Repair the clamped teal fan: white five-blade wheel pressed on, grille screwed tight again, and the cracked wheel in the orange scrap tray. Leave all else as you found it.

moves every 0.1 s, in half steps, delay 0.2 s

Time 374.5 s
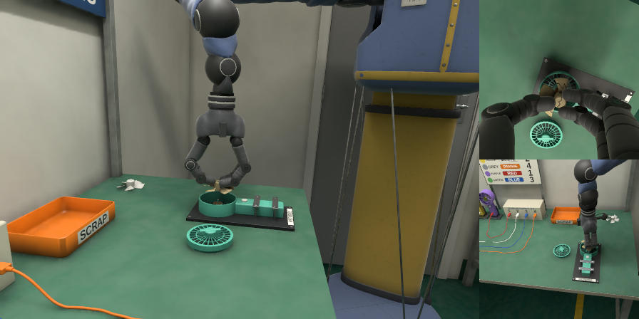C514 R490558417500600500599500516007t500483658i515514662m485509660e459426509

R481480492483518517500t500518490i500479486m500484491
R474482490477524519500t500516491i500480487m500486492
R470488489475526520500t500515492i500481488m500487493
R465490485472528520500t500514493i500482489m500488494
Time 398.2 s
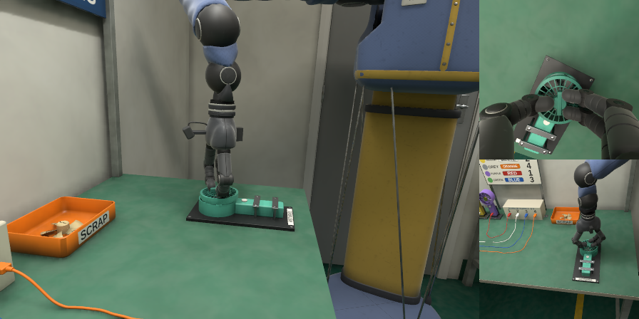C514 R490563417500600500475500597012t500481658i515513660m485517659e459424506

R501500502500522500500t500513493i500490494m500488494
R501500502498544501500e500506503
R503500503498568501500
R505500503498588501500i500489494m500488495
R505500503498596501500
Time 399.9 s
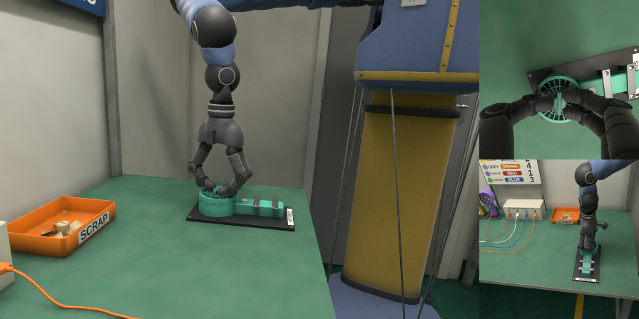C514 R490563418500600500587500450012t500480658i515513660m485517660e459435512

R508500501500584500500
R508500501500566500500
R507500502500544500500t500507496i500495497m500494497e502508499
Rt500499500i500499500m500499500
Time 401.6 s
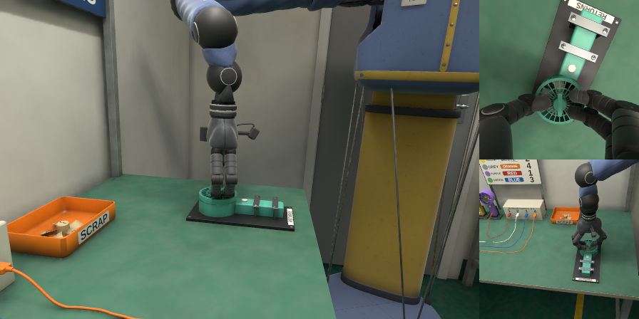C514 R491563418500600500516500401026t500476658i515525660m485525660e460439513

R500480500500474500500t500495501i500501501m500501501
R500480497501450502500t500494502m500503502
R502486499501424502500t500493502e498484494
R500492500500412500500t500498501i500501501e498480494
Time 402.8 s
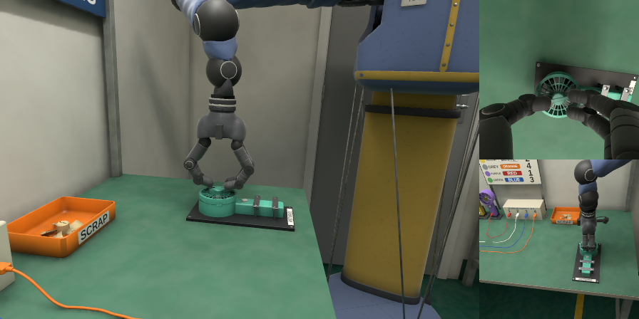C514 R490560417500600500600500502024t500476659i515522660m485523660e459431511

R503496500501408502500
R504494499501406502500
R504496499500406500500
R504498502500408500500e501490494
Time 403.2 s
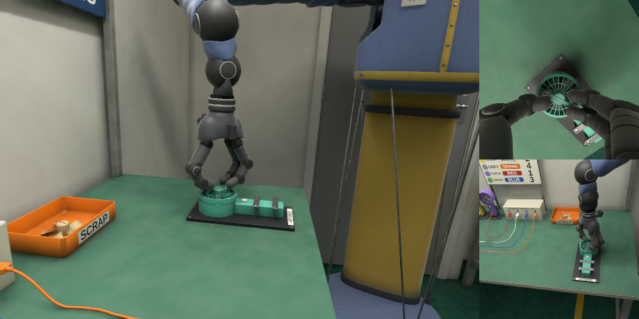C514 R490560417500600500574500568024t500476659i515522660m485523660e459428509

R503500503500414500500
R503500500500424500500
R503506500500444500500
R503512500500464500500t500504500i500498500m500498500
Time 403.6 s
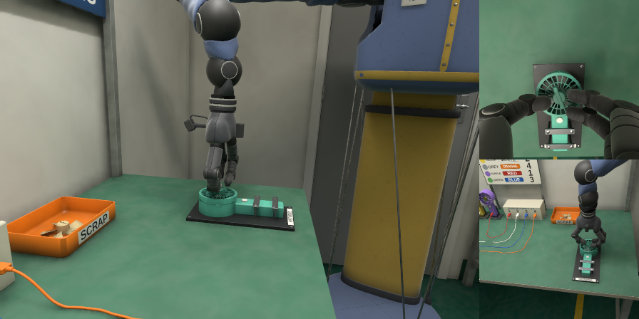C514 R491560417500600500513500599024t500476659i515522660m485523660e459426508

R503512500501482502500t500506500i500495500m500495500
R503508500
R503504500t500504500i500495500m500495500
Rt500498500i500501500m500495500e500498497
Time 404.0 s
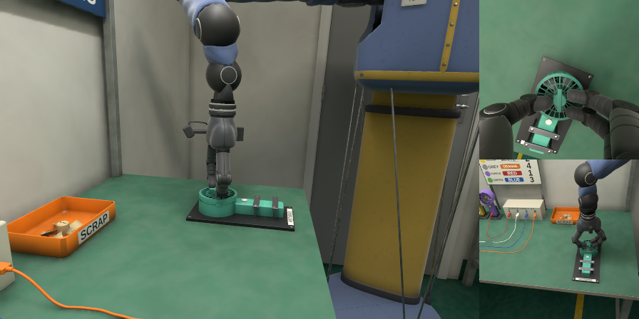C514 R491563417500600500483500598020t500479659i515521660m485521660e459426507

Rm500495500
Rm500495500
Rt500503499i500496499m500498499
R501500502t500510496i500492497m500495497
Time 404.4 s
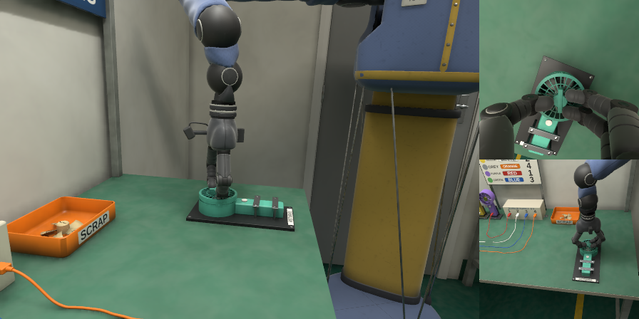C514 R491563417500600500482500598015t500480658i515519660m485516660e459425506

Rt500515493i500488495m500491495
Rt500514493i500489495
Ri500487494m500490495
Rt500514492
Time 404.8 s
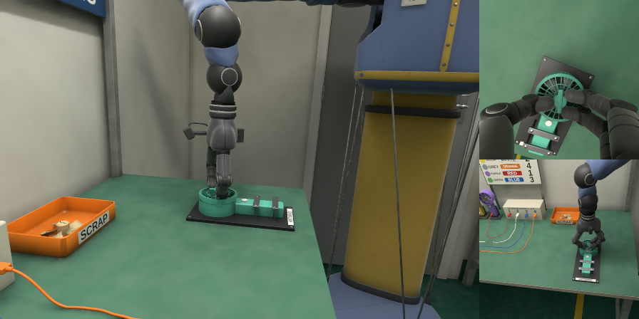C514 R491563417500600500482500598012t500481658i515518660m485514659e459425506

R503500503499502498500
R503500500499518498500
R503500500500540500500
R503500500500566500500
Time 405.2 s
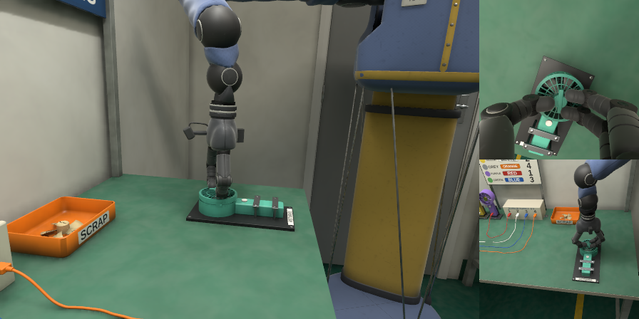C514 R491563417500600500483500598012t500482658i515518660m485513659e459425506

R502500499500586500500
R502500499500596500500e501518504
R502500499499600498500
R502500499497600500500
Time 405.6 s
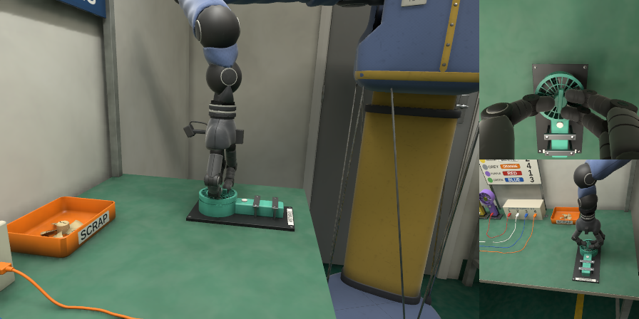C514 R491563417500600500527500596012t500482658i515518660m485513659e459428507

R501500502498598501500e501516507
R501500502500598500500
R501500502499600498500
R501500502497598500500e500516513
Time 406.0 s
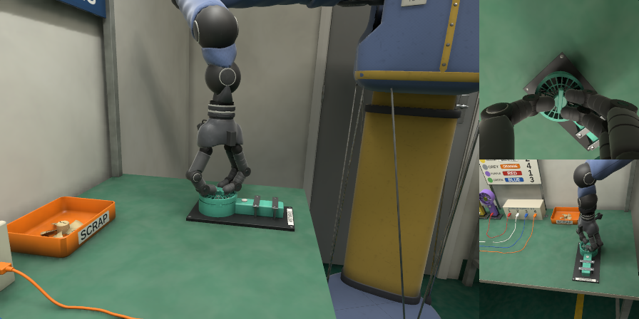C514 R490563416500600500585500552012t500482658i515518660m485513659e459431508

R501500502498598501500
R503500503498598501500
R503500503498598501500
R503500503498600501500e501514507
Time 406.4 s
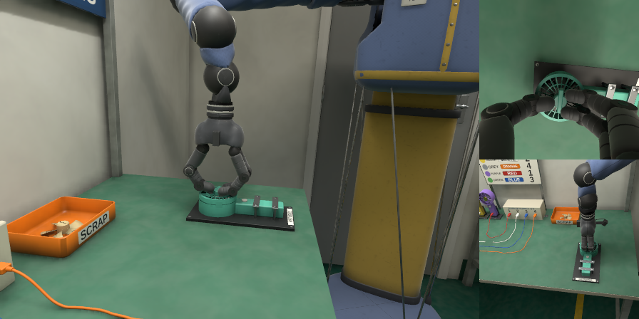C514 R490563417500600500598500481012t500482658i515518660m485513659e459434510

R503500503498600501500
R503500503498598501500
R504500502500590500500
R504500502500572500500e501508504
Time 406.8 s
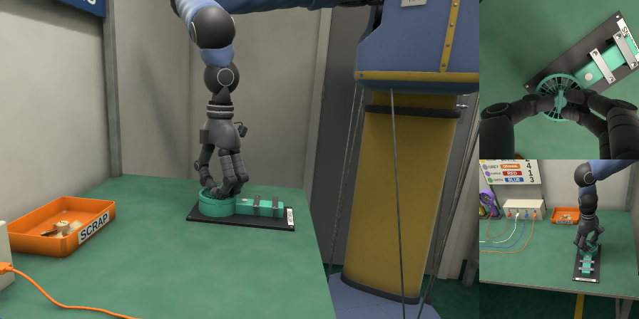C514 R489563417500600500552500415012t500482658i515518660m485513659e460439513

R504500502498548501500t500508496i500492497m500495498
R504498502t500501500i500499500m500499500
R504498502500506500500t500499500i500501500m500501500
Rt500497500i500503500m500503500
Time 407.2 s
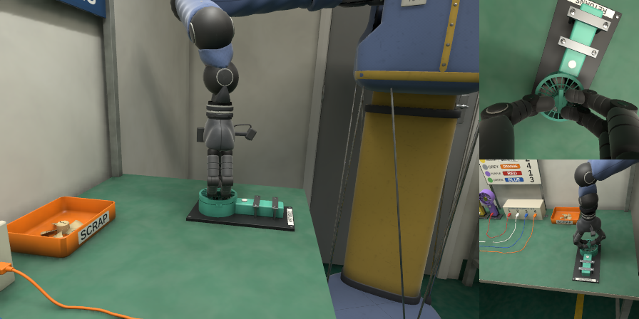C514 R490563418500600500511500401012t500482658i515518660m485513659e460439513

Rt500496500i500504500m500504500
Rt500496500i500505500m500504500
R503498500t500496500i500505500m500504500
Rt500497500
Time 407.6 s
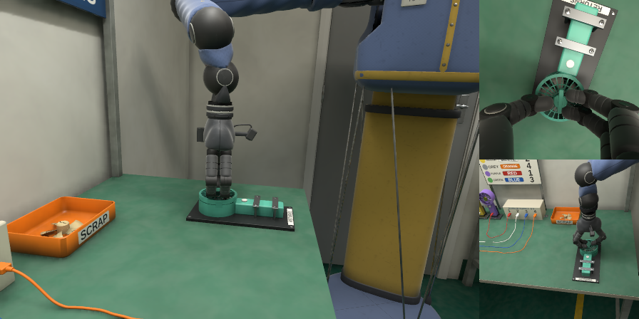C514 R490563418501600500508500400016t500479658i515520659m485516659e460440513

Ri500503501
Rm500502500
Rt500499500
R503496500t500501500m500501500
Rt500501500m500499500
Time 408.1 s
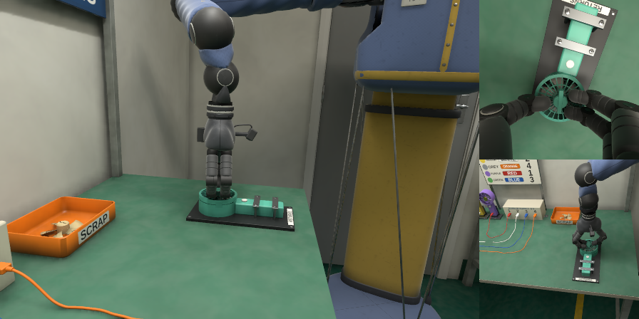C514 R490563418500600500508500400025t500475658i515524660m485520659e460440513

R503494500
R503488500500492503500
R506482501501476502500i500499500m500502500
R507480499500454500500i500497500
R504486499500428500500t500500501m500503501
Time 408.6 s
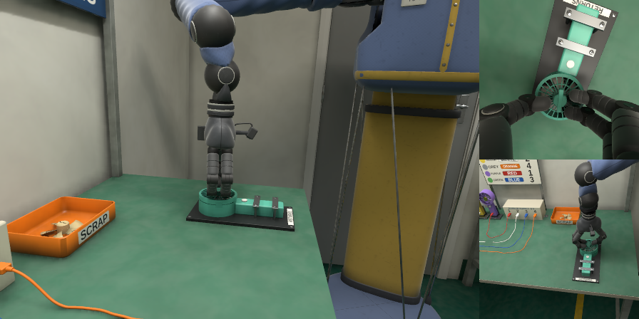C514 R490562418500600500517500401024t500476658i515525660m485520659e460439513

R501492502500412500500e499488496
R501496502501408502500e498482494
R502496499501408502500
R503496500502408499500
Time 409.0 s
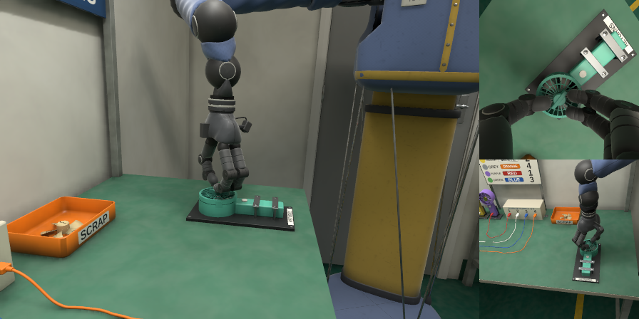C514 R490560417500600500564500423024t500476659i515523660m485522660e459437513

R503496500502406499500
R503496500500406500500e499488493
R502498499500408500500
R501498502501408502500
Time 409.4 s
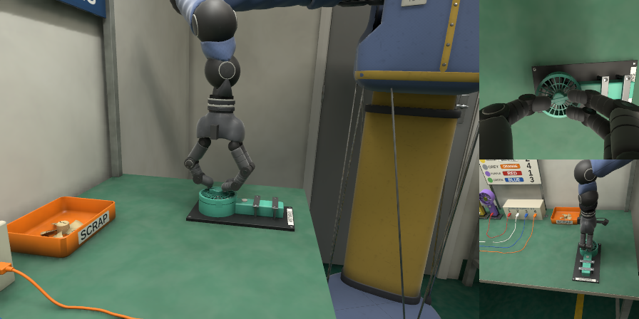C514 R490560417500600500599500484024t500476659i515522660m485522660e459434512

R503496500501406502500e499486493
R503496500500406500500
R503496500500406500500
R503498500500408500500
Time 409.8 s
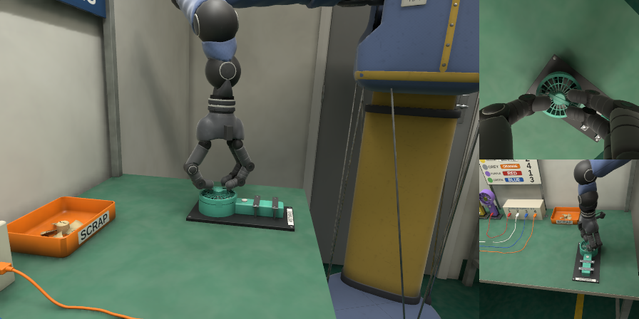C514 R490560417500600500585500553024t500476659i515522660m485522660e459431510

R504496499500408500500e501488489
R504498502501414502500
R503500500500422500500
R504508502500440500500
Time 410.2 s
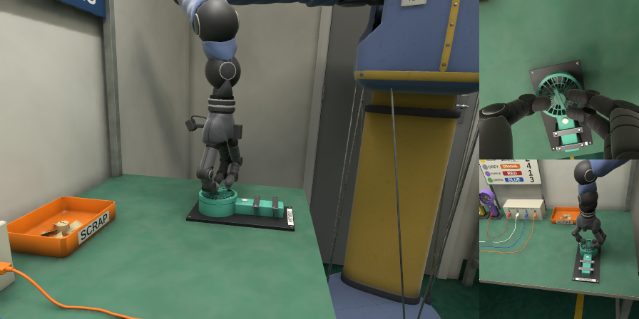C514 R490560417500600500531500595024t500476659i515522660m485522660e459428509

R503512500500464500500t500502500i500498500m500498500
R503512500500482500500t500505500i500495500m500495500
R503508500e501498494
R501504502t500504500i500495500m500495500e500500497
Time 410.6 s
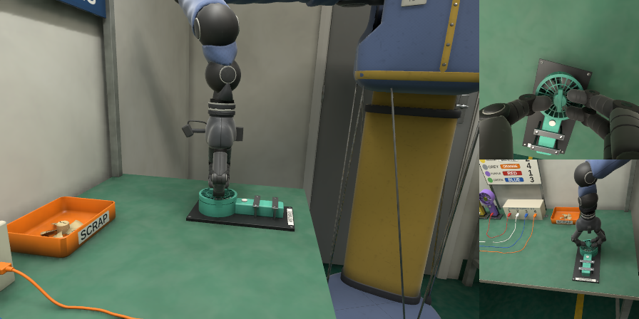C514 R490562417500600500493500600022t500477659i515522660m485522660e459427508

Rt500498500i500495500m500495500
Ri500499500m500495500
Ri500501500m500495500
Rt500501500i500499500m500499500
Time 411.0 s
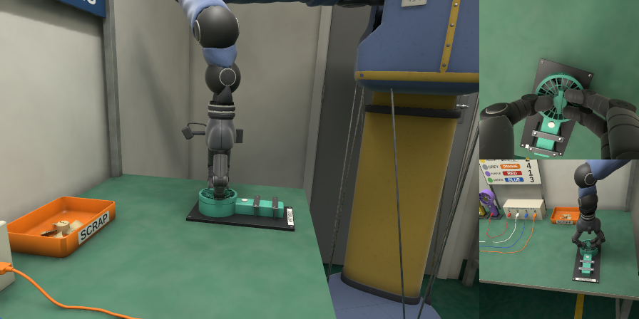C514 R490563417500600500491500600015t500479658i515517660m485516660e459427507

Rt500507497i500495498m500496498
Rt500512494i500490496m500492496
R503500500t500515492i500488494m500489494
hold
Rt500514493i500487494m500488494
hold
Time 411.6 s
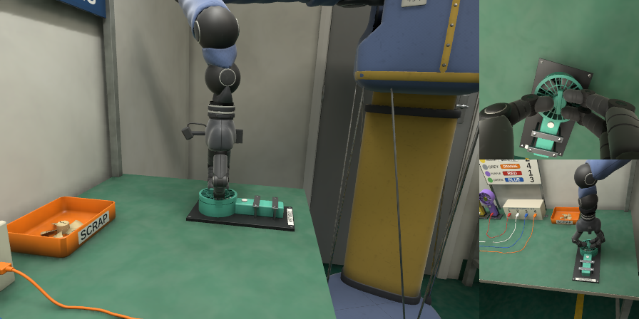C514 R490563417500600500492500600012t500480658i515516660m485515659e459427507

R503500500500516500500
R504500502498536501500
R504500502498562501500
R504500502500582500500
R503500500499592498500e501514507
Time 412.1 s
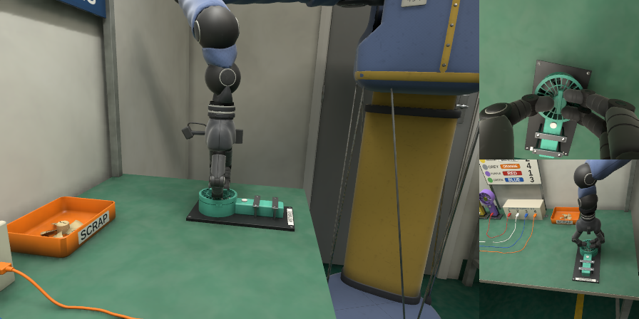C514 R490563417500600500504500600012t500480658i515516660m485515660e459428507

R504500502497596500500
R504500502498596501500
R504500502498596501500
R504500502498596501500e501516507
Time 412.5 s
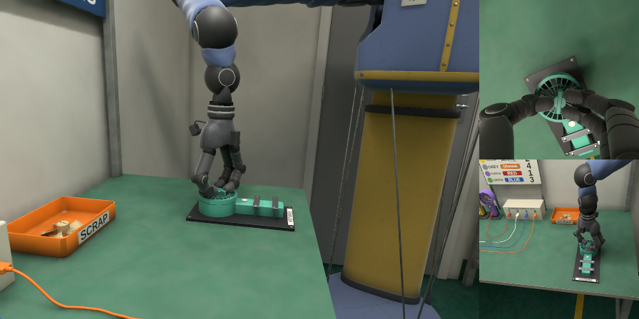C514 R490563417500600500564500577012t500480658i515516660m485514660e459431509

R503500503498596501500
R503500503500596500500
R503502503500596500500e501514507
R503502503498596501500
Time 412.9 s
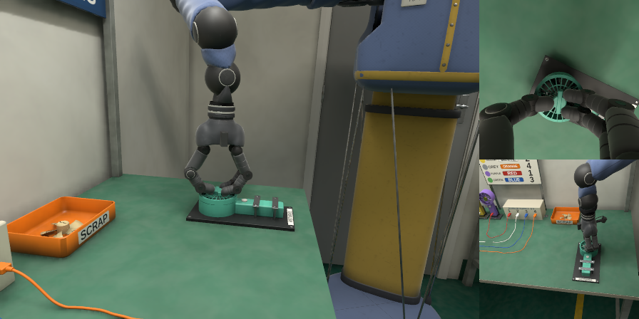C514 R490563417500600500600500506012t500480658i515516660m485514660e459435511

R505500503498596501500
R505500503498596501500
R505502503500590500500e503514503
R505502503500582500500
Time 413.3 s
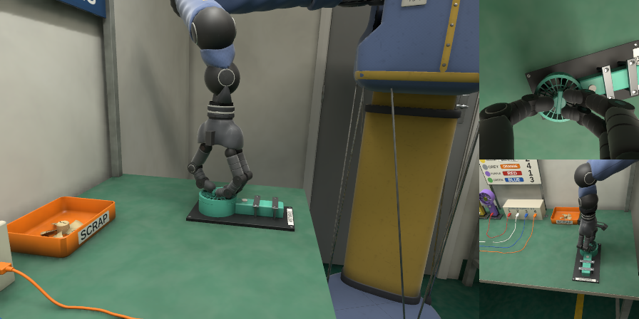C514 R490564417500600500579500439012t500480658i515516660m485514660e460438513

R505500503501572502500
R505500503501562502500
R505500503498552501500
R505500503498546501500
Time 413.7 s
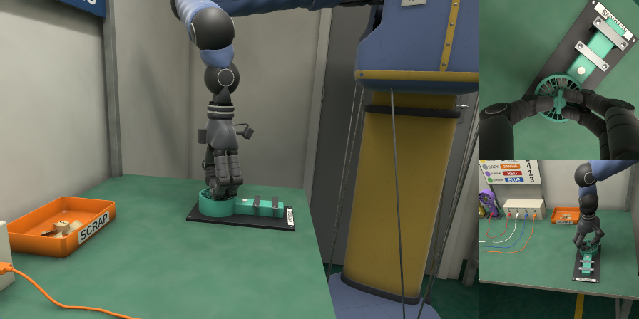C514 R490564417500600500538500407012t500480658i515516660m485514660e460440513

R505500503500534500500
hold
R504502502501506502500
hold
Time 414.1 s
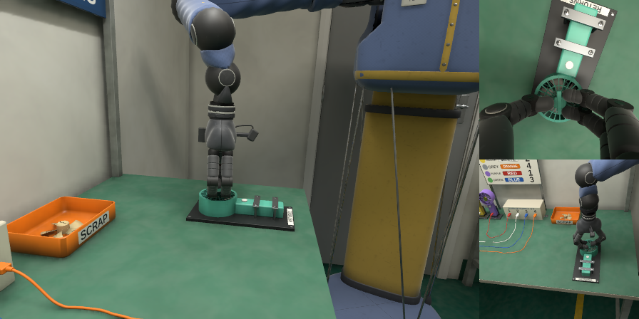C514 R490564417500600499506499400012t500480658i515515660m485516660e460441514

hold
R503500503502496499500t500507497i500494497m500493497
R503498503502492499500t500499500i500499500m500499500e499494498
R503496503500490500500t500498500i500501500m500501500
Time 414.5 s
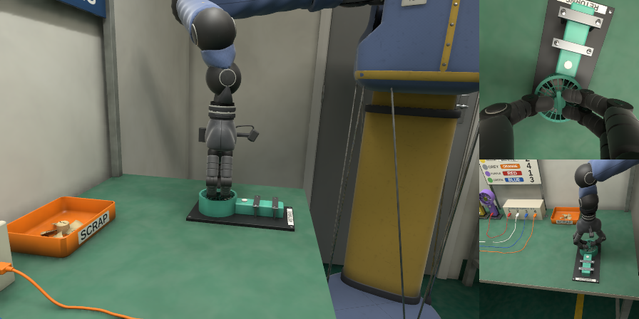C514 R490564417499600499505500400012t500480658i515514660m485516660e460441514

R503496503501492502500t500497500i500503500m500503500
R504494502501496502500t500496500i500504500m500505500
R504490502t500493500i500510499m500510499
R503474500t500494500i500511499m500510499
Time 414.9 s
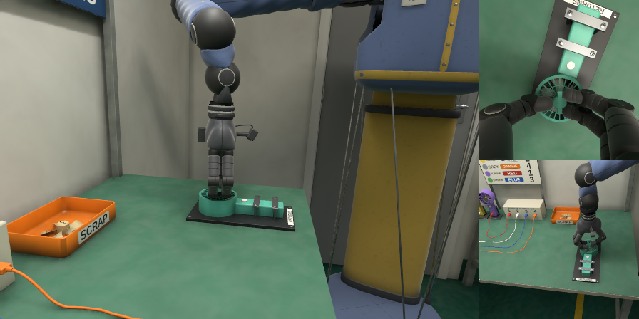C514 R490563418500600500512500401015t500478658i515516661m485517661e460440513

R503456500i500508500m500507500
R504436502498500501500e491454508
R504420505495500504500e489438515
R509410508489500509500t500499501
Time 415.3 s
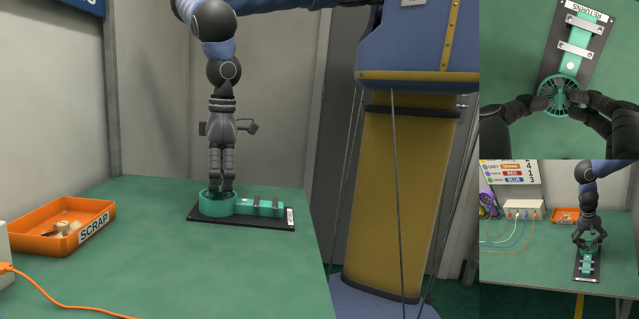C514 R490558418500600500512500401032t500472658i515526660m485527660e460438514

R514412514486500514500t500500501
R517426517481500518500
R517440514478500521500
R518458516477500522500
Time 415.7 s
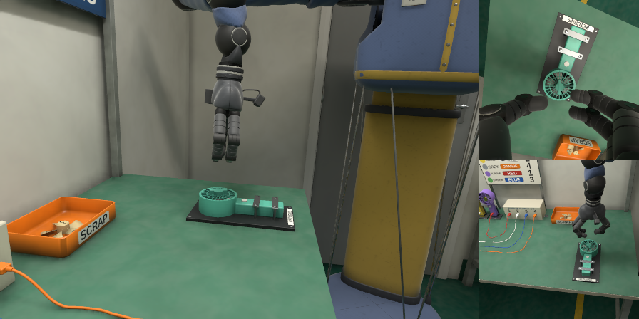C514 R492541419493599492513493401034t500471659i515527660m485527660e457427521

R520470518477500522500
R519482520477500522500
R520488518478500521500e499506537
R513492510486500511500e500500526
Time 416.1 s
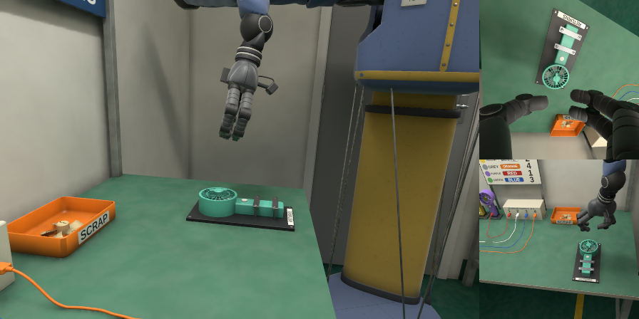C514 R495531422477594475515478404033t500471659i515527660m485527660e457425530

R505494503495500504500
hold
hold
hold
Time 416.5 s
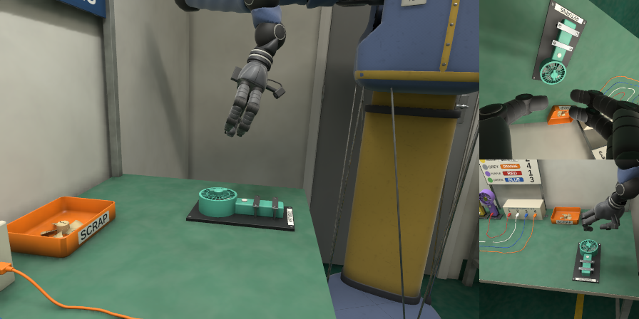C514 R496529424469588466517470406033t500471659i515527660m485527660e457426534

hold
hold
hold
hold
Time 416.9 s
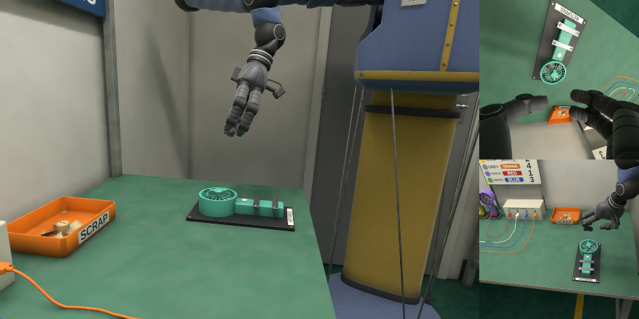C514 R496529424469589466517470406033t500471659i515527660m485527660e457426534

hold
hold
hold
hold
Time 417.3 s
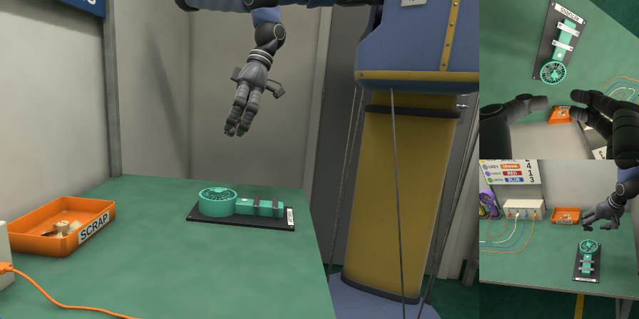C514 R496529424469589466517470406033t500471659i515527660m485527660e457426534

hold
hold
hold
hold
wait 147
done
